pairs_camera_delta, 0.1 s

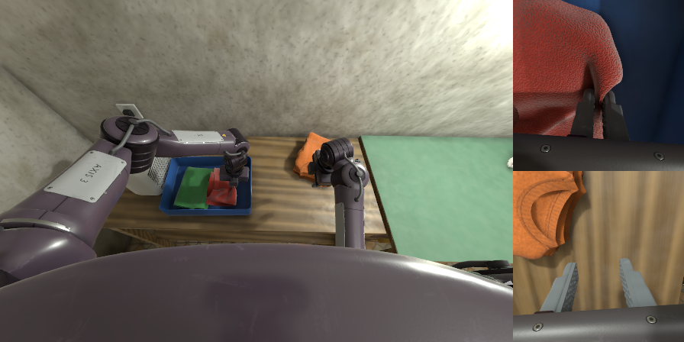R 214 27 705, 0 37 93, 1 93 -37, 44. L -100 58 835, -13 49 86, 99 7 11, 8. Base. Head 0 60. Camera 778, 0 -50 -87

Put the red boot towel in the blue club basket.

R: position x=+0 y=+0 z=+0 | L: position x=+2 y=+4 z=+7 rotation rx=-0.1 ry=+1.3 rz=-0.2 grip=-4 | base forward=+0 left=+0 turn_left=+0.0 | head pan=+0.1 tilt=+0.0
